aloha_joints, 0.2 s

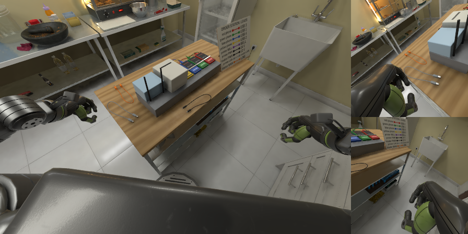R joints 40 114 -58 142 51 -40 89, 331 -368 198, 11 24 -96, 90 -43 0, 9, tips 18 29 106, 18 64 108, 7 43 74, -10 40 66, -22 39 59. L joints 97 112 -102 143 57 -59 69, 323 373 196, 10 -23 -97, -90 -43 0, 9, tips 18 -30 106, 18 -64 108, 6 -43 74, -10 -40 66, -22 -40 59. Torso joints 469. Base. Head 7 57. Camera 89 9 605, 54 7 -84, 12 -99 0
[1.700, 1.949, -1.788, 2.491, 0.993, -1.033, 1.212, 0.09, 0.018, -0.030, 0.106, 0.018, -0.064, 0.108, 0.006, -0.043, 0.074, -0.010, -0.040, 0.066, -0.022, -0.040, 0.059, 0.695, 1.994, -1.015, 2.480, 0.883, -0.699, 1.548, 0.10, 0.018, 0.029, 0.106, 0.018, 0.064, 0.108, 0.007, 0.043, 0.074, -0.010, 0.040, 0.066, -0.022, 0.039, 0.059, 0.469, 0.000, 0.000, 0.000, 0.122, 0.991]

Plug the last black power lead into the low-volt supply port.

[1.700, 1.948, -1.788, 2.491, 0.993, -1.033, 1.213, 0.09, 0.018, -0.029, 0.106, 0.018, -0.064, 0.108, 0.006, -0.043, 0.075, -0.010, -0.041, 0.066, -0.022, -0.040, 0.059, 0.689, 1.888, -0.994, 2.472, 0.814, -0.773, 1.577, 0.10, 0.017, 0.029, 0.106, 0.018, 0.064, 0.108, 0.007, 0.043, 0.074, -0.009, 0.040, 0.066, -0.021, 0.039, 0.060, 0.469, 0.000, 0.000, 0.000, 0.122, 0.991]
